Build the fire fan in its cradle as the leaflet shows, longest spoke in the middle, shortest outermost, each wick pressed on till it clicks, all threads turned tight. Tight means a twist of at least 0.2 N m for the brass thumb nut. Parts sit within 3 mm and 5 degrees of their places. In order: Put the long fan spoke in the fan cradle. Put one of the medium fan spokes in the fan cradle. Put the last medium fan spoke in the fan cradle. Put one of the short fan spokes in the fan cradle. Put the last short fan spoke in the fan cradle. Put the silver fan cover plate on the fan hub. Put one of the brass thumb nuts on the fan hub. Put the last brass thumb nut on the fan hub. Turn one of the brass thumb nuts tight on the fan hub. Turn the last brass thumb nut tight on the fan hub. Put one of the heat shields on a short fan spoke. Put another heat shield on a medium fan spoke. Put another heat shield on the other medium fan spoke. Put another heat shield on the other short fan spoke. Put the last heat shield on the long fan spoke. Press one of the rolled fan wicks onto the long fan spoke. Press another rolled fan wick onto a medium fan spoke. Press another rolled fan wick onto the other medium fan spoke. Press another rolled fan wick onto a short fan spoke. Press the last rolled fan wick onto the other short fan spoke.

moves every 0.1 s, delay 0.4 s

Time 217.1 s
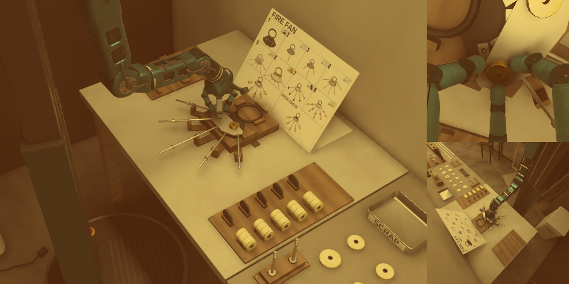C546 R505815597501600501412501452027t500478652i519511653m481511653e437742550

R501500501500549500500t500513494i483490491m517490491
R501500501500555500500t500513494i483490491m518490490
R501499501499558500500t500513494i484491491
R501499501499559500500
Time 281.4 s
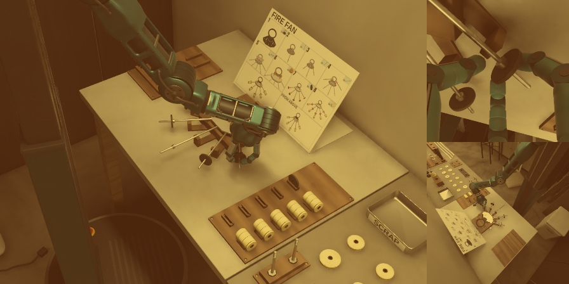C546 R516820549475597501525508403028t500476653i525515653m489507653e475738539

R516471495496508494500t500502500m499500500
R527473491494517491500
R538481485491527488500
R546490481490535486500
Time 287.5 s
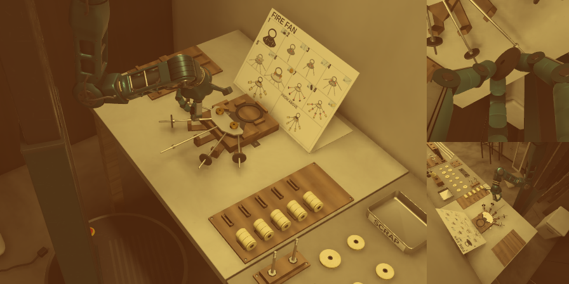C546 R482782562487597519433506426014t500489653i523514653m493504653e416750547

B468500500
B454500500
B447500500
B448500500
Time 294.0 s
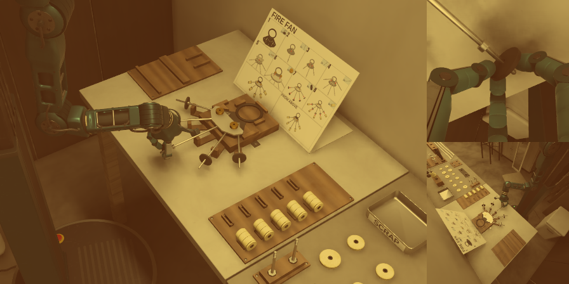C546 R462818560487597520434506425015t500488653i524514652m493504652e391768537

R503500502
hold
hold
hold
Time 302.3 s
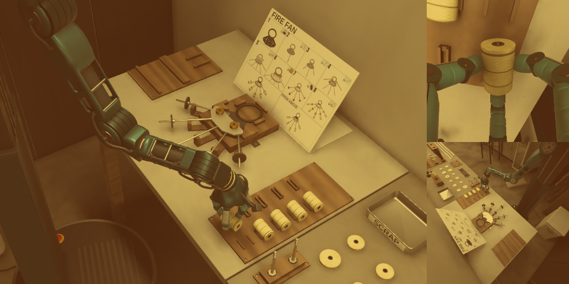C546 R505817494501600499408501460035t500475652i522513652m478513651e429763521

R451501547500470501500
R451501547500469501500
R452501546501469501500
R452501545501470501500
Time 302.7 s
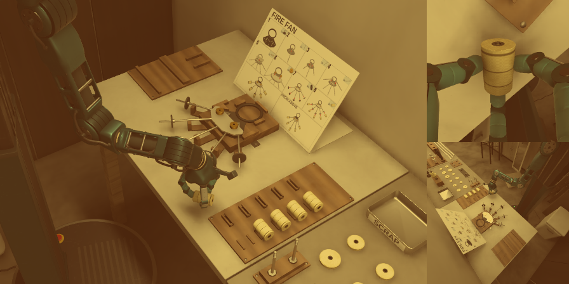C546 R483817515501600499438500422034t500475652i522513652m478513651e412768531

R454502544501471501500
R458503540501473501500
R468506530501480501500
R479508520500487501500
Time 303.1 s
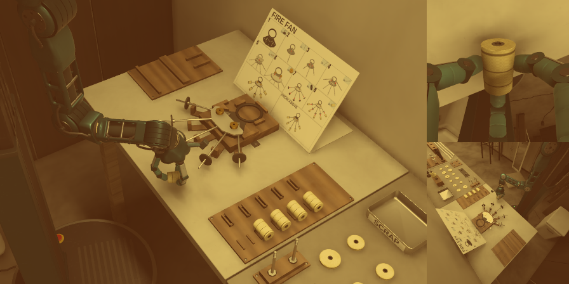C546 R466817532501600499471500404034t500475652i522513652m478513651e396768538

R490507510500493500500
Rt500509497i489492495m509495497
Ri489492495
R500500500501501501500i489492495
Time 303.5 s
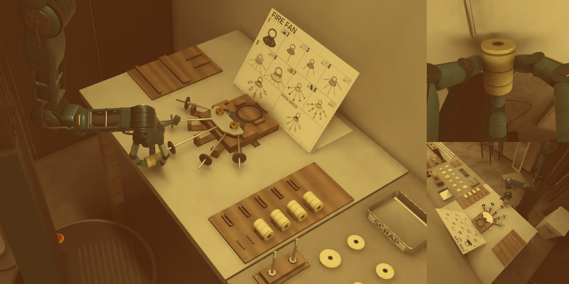C546 R450819547501600499505499400034t500475652i522513652m478513651e385767539

Ri489492495
Ri489492495
Ri489492495
R502499501i489492495
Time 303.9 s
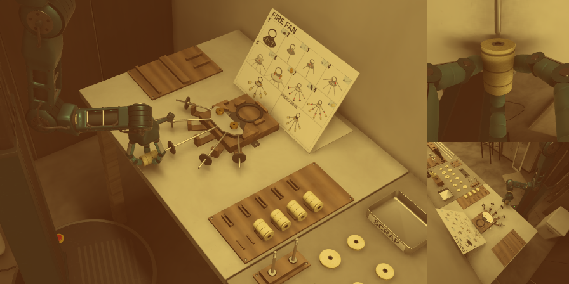C546 R449820548501600499508499400035t500474652i522513652m477513652e384767539

R504499503501500499500i489492495
R505499504i489492495
R505499503i489492495
R505499503i489492495
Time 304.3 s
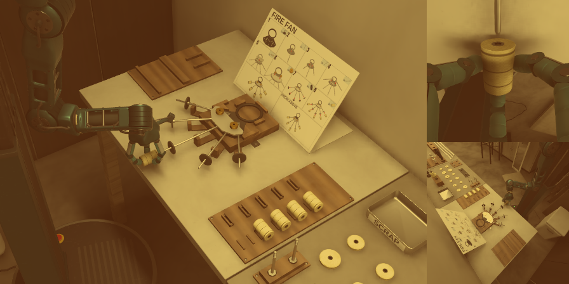C546 R449820548501600500507500400035t500474652i522513652m477513652e384767539

R505500503i489492495
R505500504i489492495
R505500504i489492495
R505500503i490492495
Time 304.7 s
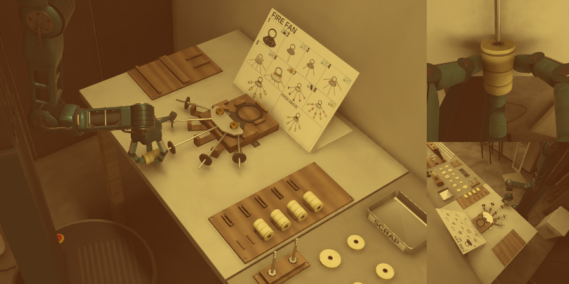C546 R451820549501600501507501400035t500474652i522513652m477513652e386767538

R504500503i490492495
R504499503i490492495
R505499503i489492495
R505500503i489492495
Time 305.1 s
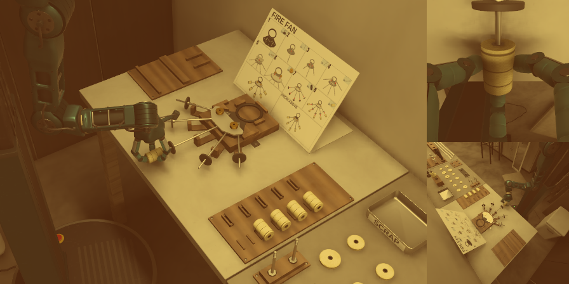C546 R453820551501600501507501400035t500474652i522513652m477513652e388768538

R505500504i489492495
R505500503i490492495
R505500503i490491495
R505499503i490491495
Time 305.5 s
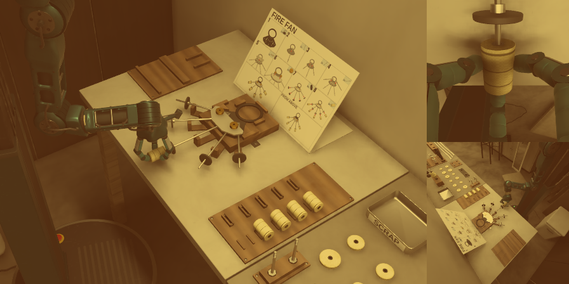C546 R455820552501600501507501400035t500474652i522513652m477513652e390768537

R505499504i490491495
R504500503i490491495
R504500503i490491495
R505500503i490491495
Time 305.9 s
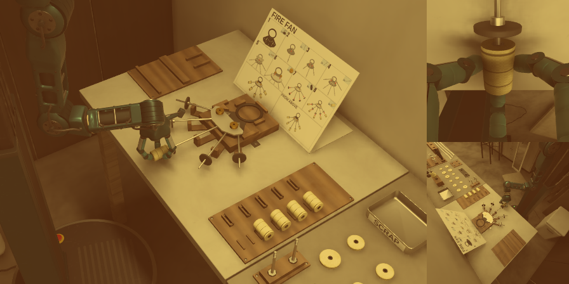C546 R457820553501600501507501400035t500474652i522513652m477513652e392768537

R505500503i490491495
R505499503i490491495
R505499503t500510496i489491495m510494496
R505499503t500511495i487490494m512493495
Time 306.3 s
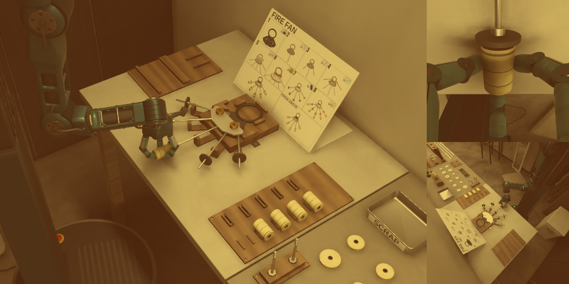C546 R459820555501600501507501400035t500475652i522513652m477513652e393768536

R504499503t500512495i486489493m514491494
R502499501t500513495i485489493m515491493
R501499500i485489493
R500499499i485489493
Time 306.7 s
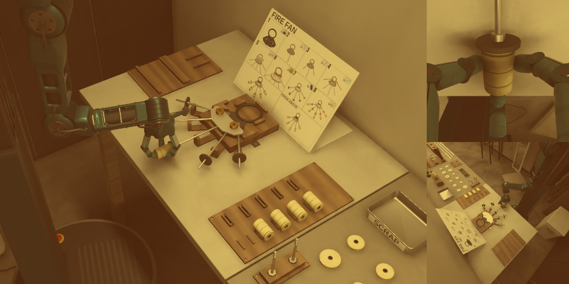C546 R459820555500600500507500400035t500475652i522513652m477513652e395768536

R499499499i485489493
Ri485489493
Ri485488493
Ri485488492
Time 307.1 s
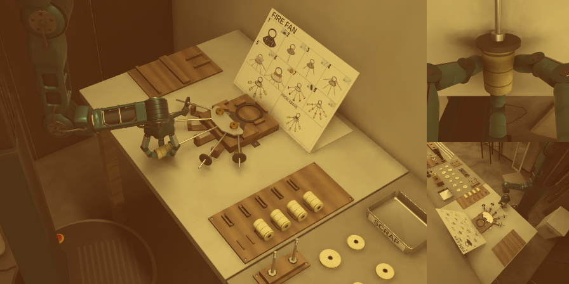C546 R459820555501600501507500400035t500475652i522513652m477513652e394768536

Ri485488492
Ri485488492
Ri485488492
Ri485488492
Ri485488492
Ri485488492
Ri485488492m513492494
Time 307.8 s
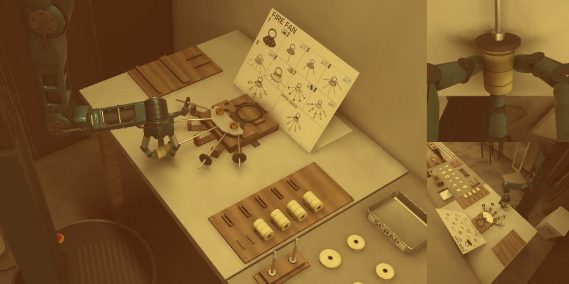C546 R459820555501600501507501400034t500475652i522513652m478513651e394768536

Ri485488492
Ri485488492
Ri485488492
Ri485488492
Rt500509497i490492496m509495497
Rt500502499i498498499m502499499
Rt500499500i501500500m499500500
Rt500499500i501501500m499501500
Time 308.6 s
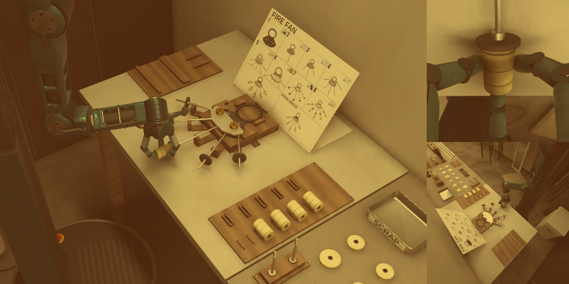C546 R459820555501600501507501400038t500473652i524514653m477514652e394768536

Rt500498500i501501500m498501500
Rt500498500i502501500m498501500
Rt500493500i506503500m494503500
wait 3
R500499500
R500498500
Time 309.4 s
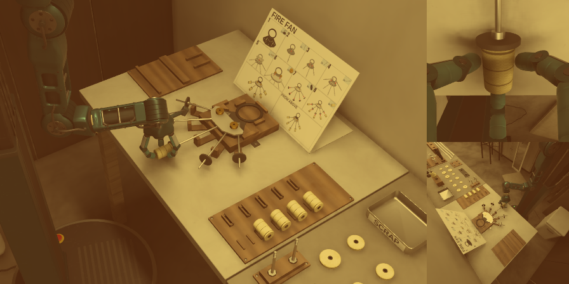C546 R459820555501600501507501400050t500466653i529517653m471517652e394768536

R500494500
R500483500
R504474496500502500500
R516473485500510500500
R529479473500518501500
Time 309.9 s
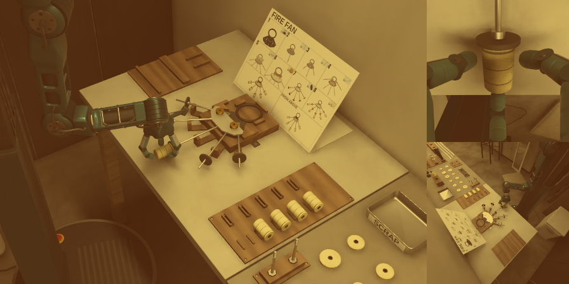C546 R459819555501600501507501400052t500466653i530517653m470517652e394768536

R539486465500524501500
R545493461500526501500
R547497458500528500500
R549498457499529500500
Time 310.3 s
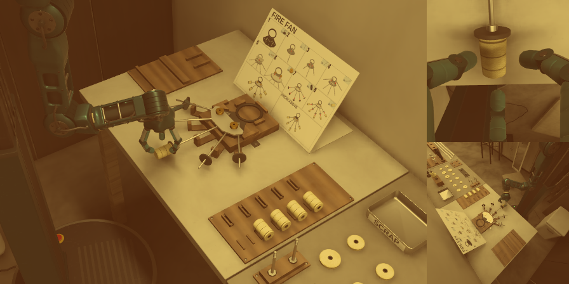C546 R465809549502600501494501400052t500466653i530517653m470517652e400769537

R549499456499530500500
R550499456499530500500
R550500455499530499500
R550500456499530499500
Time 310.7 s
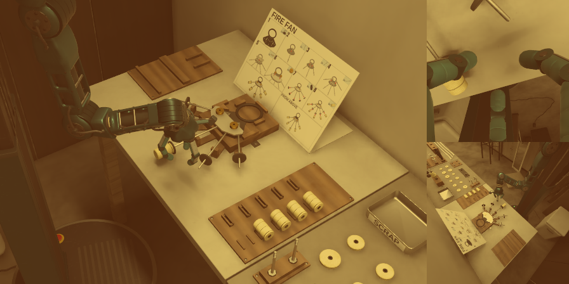C546 R484807532500600501456501410053t500466653i530517653m470517652e415768533

R550501456499529499500
R549501458499528499500
R546501459499527500500
R543502462499526500500
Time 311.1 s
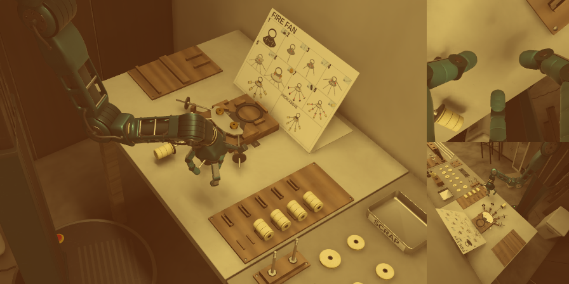C546 R504806514500600501423501437053t500466653i530517653m470517652e430763525

R541503465499525499500
R535506470499521499500
R524512480499514499500
R513515490499507499500
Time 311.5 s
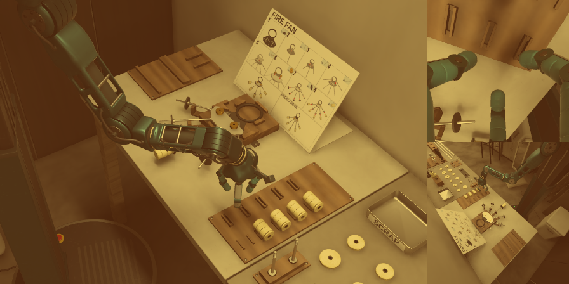C546 R523807497499600501404499471053t500466653i530517653m470517652e446754517

R504511497
R501504500499501499500
hold
hold
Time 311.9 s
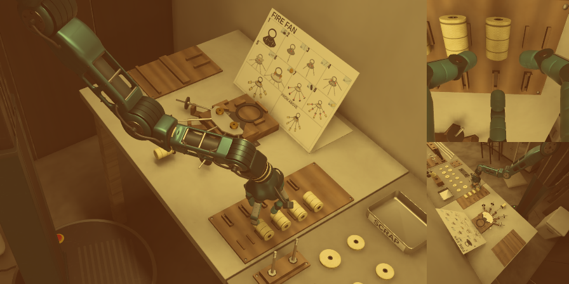C546 R533810487499600501400499492053t500465653i530517653m470517652e456745512

hold
hold
R501500501
hold
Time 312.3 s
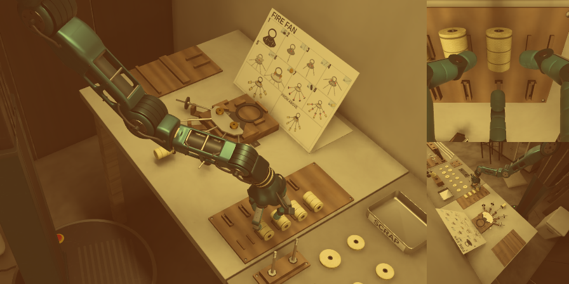C546 R534812487500600500400500493053t500465653i530517653m470517652e456745512

hold
R500500500
hold
R500501500
R499507499
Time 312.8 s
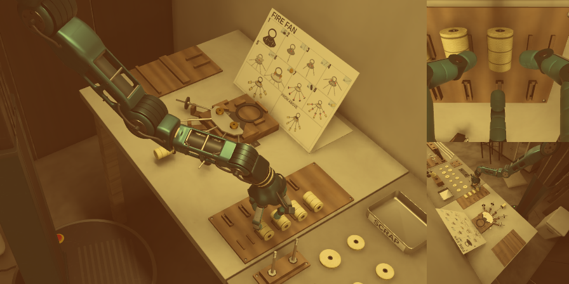C546 R534812487500600500400500493053t500465653i530517653m470517652e456744512

R499516499
R499520498
R500519499
R500516500
R500514500
R500509500
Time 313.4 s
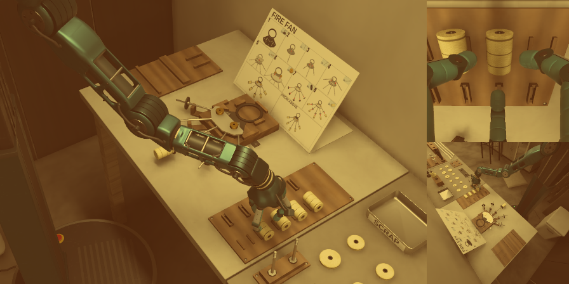C546 R534817487500600500400500493053t500465653i530517653m470517652e458743512

R499505500
R500501500
hold
Rt500501500i498499500
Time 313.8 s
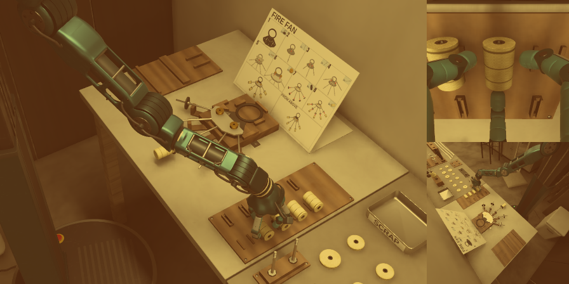C546 R534823487500600500400500493053t500465653i530517653m470517652e460740510

Rt500505500i495497500m503498501
hold
Rt500505500i495497500m504498501
Rt500505500i495497500m505497500
Rt500505500i495497500m505497500
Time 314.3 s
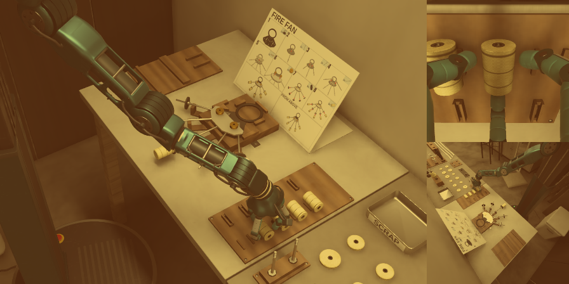C546 R534823487500600500400500493048t500468653i528516653m471517652e460740510

Rt500505500i495497500m505497500
Rt500502499i496498498m503498498
Rt500507497i490494495m510495495
Rt500512495i484491492m515491493
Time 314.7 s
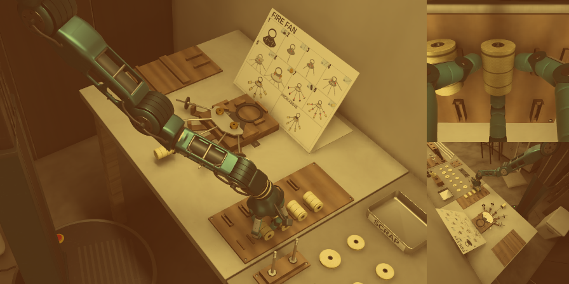C546 R533823487500600500400500493039t500473653i524514653m475514653e460740510

Rt500514494i482490491m517490492
Ri483490492m516491493
hold
hold
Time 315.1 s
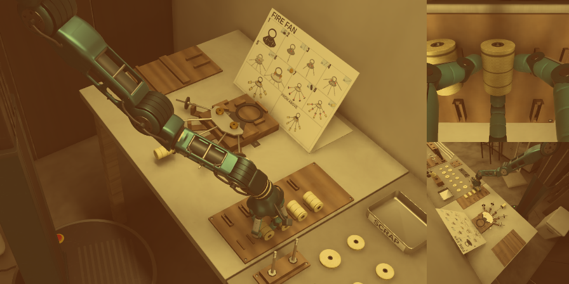C546 R533823487500600500400500493035t500474652i522513652m477513652e460740510

hold
hold
R500499500
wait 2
R500486500
R499473501500499500500
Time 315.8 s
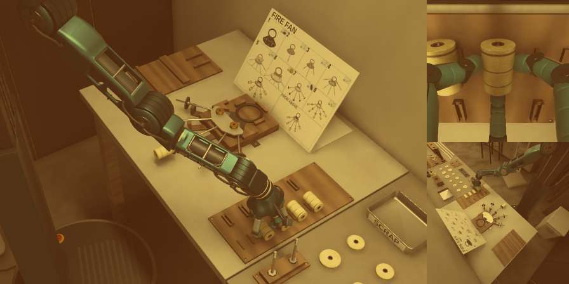C546 R534823487500600500400500493034t500475652i522513652m478513652e460740510

R491466509500497500500
R482468519500494501500
R471476531500491501500
R464484540500488500500
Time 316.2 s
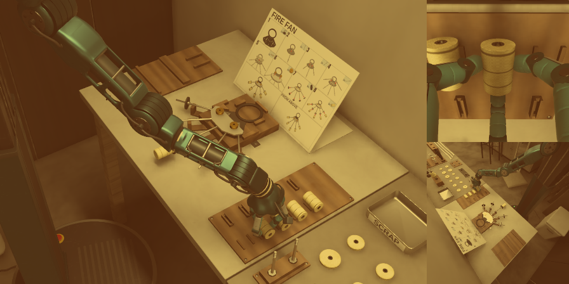C546 R533816487501600500400501492034t500475652i522513652m478513652e457743512

R458493547500486501500
R455496550500484501500
R454499551500484501500
R453501552501484501500
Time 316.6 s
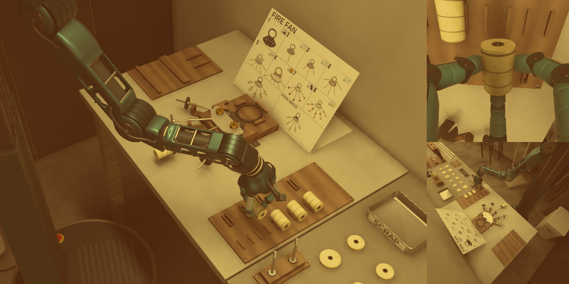C546 R523807498501600500402501481034t500475652i522513652m478513652e444755519

R453502553501483501500
R453501553501483501500
R453501553500484501500
R453501553500484501500i484489492
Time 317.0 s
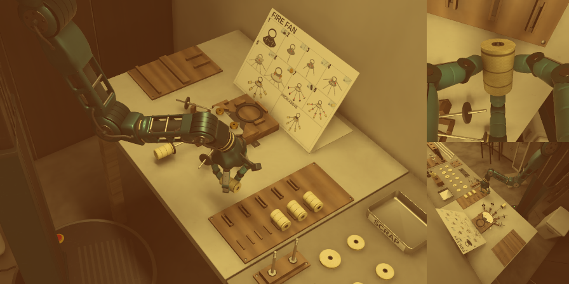C546 R505806518501600499408501460034t500475652i522513652m478513652e427765529

R453501552501483501500i484489492
R453501552501483501500i484489492
R453501552501484501500i484489492
R454501552501484501500i484489492
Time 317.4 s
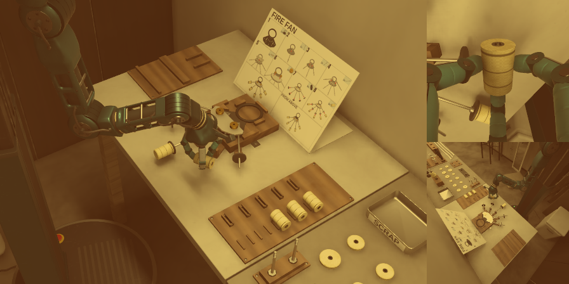C546 R486806540501600499420500440034t500475652i522513652m478513652e408768536

R455502551501484501500i484489492
R456504549501485500500i484489492
R459506545501486500500i484489492
R462508542501487501500i484489492
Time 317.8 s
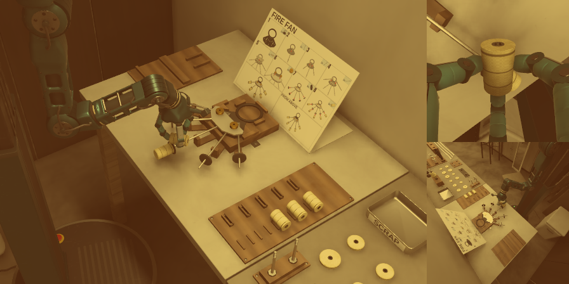C546 R467806561501600499436500424034t500475652i522513652m478513652e394768535

R469515535501489501500i484489492
R476523527501492501500i484489492
R486527516501495501500i484488492
R495526507i484488492
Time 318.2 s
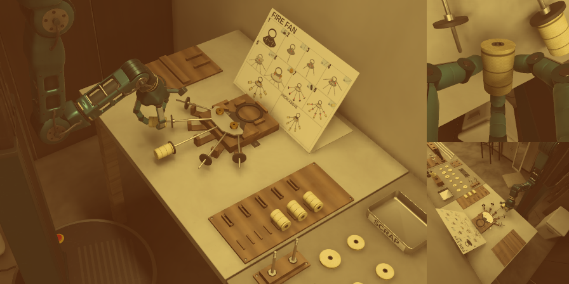C546 R448809582501600499454499411034t500475652i522513652m478513652e389767528

R499517501i484488492
R500507500i484488492
Ri484488492m515492494
Ri484488492
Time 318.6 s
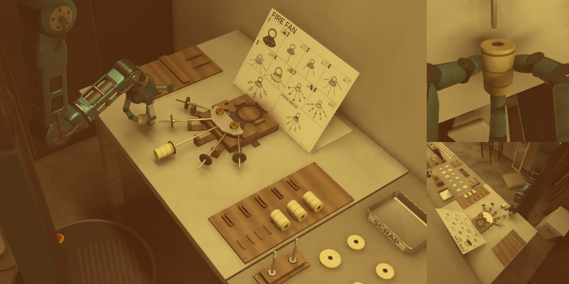C546 R444818587500600499459499409034t500475652i522513652m478513652e390767525

Ri484488492
R502500501500500499500i484488492
R504500502501501498500i484488492
R505500503i484488492
R505501502i484488492
